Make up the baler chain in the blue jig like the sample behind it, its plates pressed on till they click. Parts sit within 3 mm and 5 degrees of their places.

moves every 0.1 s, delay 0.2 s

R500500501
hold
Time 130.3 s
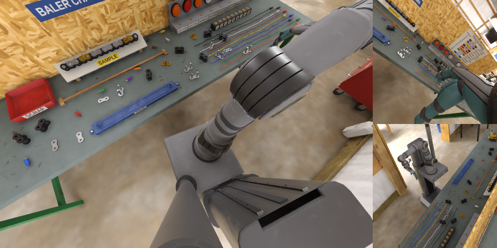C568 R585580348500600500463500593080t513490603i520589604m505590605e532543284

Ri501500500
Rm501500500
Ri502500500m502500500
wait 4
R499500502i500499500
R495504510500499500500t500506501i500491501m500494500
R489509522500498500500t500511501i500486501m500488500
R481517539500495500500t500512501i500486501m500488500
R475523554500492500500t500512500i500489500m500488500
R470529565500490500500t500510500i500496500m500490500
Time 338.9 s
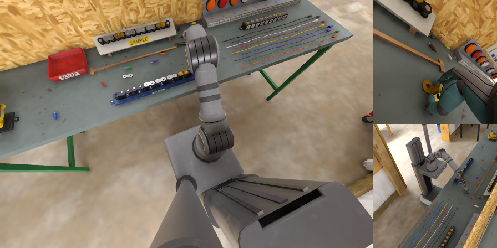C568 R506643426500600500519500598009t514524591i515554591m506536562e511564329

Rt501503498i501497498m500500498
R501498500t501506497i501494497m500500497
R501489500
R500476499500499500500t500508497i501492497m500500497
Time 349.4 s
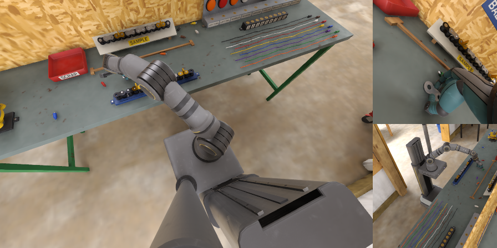C568 R413643380500600500481500598008t514524590i515553591m506536563e480569310

R501488500t501504499i501497499m500500497
R501474499499499500500i501496499m500500497
R503454493499496501500t501504499
R505440482499493502500t500505498i500495498m500500498
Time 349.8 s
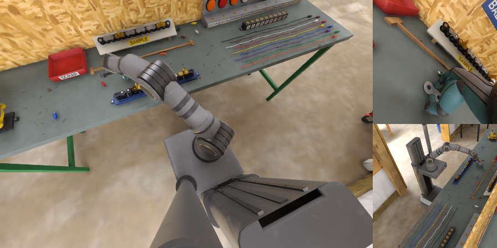C568 R413642380500600500481500598007t514524590i515553591m506536560e480568310

R510441462499491504500t500506498i500494498m500500498
R514453444498489504500i501494497m500500497
R517473430498488505500t500507497i501493497
R518491426498489504500t501508496i502492496m500500498
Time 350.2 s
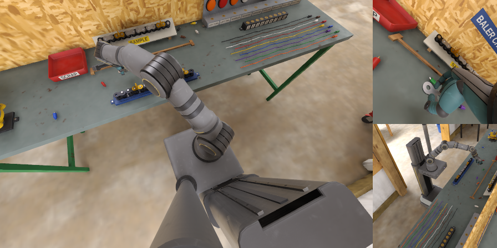C568 R415627376498600499475500597007t515524590i515552592m506536558e486559306

R516508435499491504500
R513519448499493502500t501509496m500501498
R509523468
R505521484499497501500
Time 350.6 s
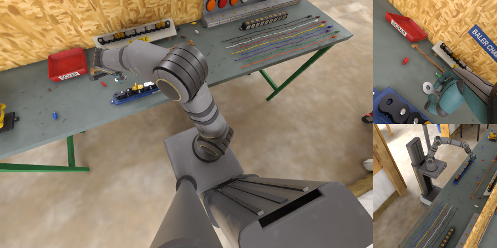C568 R420621354493600497464500593007t515524590i515552592m506536555e498546294

R502514494
Rm500501499
R501502500
hold
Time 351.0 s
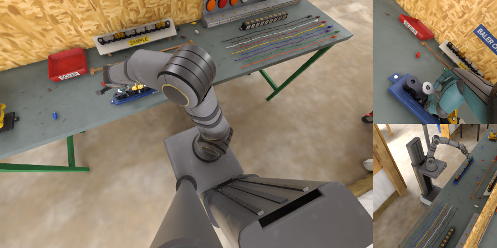C568 R422628346491600496460500592007t515525590i516552592m506537554e500545291

hold
hold
hold
R500499501
R500499502
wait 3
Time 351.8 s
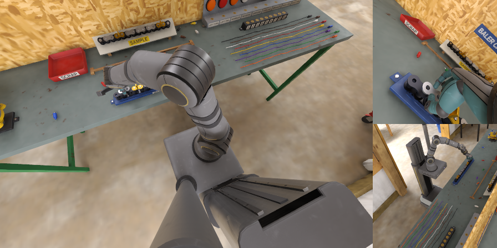C568 R422628345491600496459500591008t515525590i516552592m506538553e500545292

R501501500499503499500
R501503500498505498500
R500505500
R500505501
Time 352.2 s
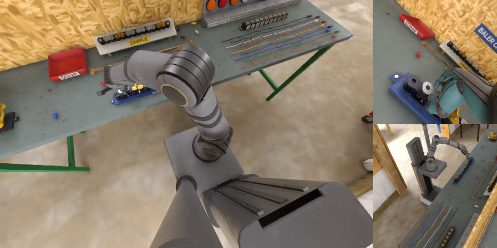C568 R422628346492600496461501592008t515525590i516552592m506538553e500545292

R501506501
R501506501
hold
hold
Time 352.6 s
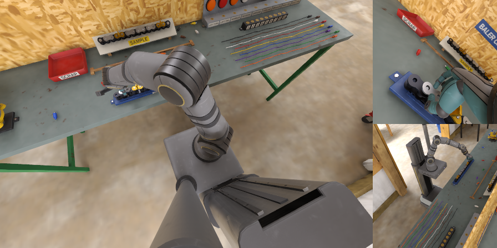C568 R422630346493600495464502593008t515525590i516552592m506538553e498546292

hold
hold
R501502501t502511495i501489494
R501505500t503519490i503483489m500499501
R501507500t504525485i505478484
